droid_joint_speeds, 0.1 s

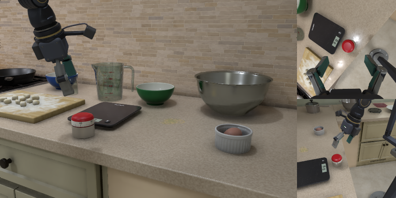R joints 52 8 28 124 -7 27 -128, 465 -172 152, 35 -16 -93, -90 -34 -28, 96. Camera -217 -515 305, 95 19 -25, 20 -98 0

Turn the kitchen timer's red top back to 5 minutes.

[0.16, -0.52, 0.04, 0.60, 0.96, -0.67, -0.89, 0.00]
